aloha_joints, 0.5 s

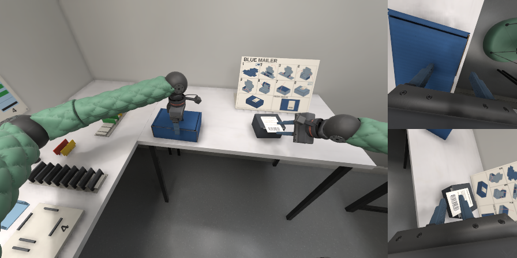R joints 78 98 -95 135 53 -28 -31, 593 -443 925, 72 32 -61, 68 -18 71, 30. L joints 74 27 -78 107 77 -98 -28, 705 -19 893, 1 0 -100, -96 26 -1, 85. Torso joints 620. Base. Head -7 42. Camera 142 -15 1385, 73 -9 -68, -13 -99 0
[1.297, 0.480, -1.364, 1.867, 1.346, -1.707, -0.492, 0.77, 1.364, 1.704, -1.657, 2.365, 0.919, -0.491, -0.550, 0.27, 0.620, 0.000, 0.000, 0.000, -0.128, 0.740]

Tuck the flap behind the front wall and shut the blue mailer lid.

[1.296, 0.473, -1.355, 1.849, 1.356, -1.715, -0.457, 0.41, 1.335, 1.726, -1.619, 2.349, 1.062, -0.495, -0.756, 0.27, 0.620, 0.000, 0.000, 0.001, -0.127, 0.739]
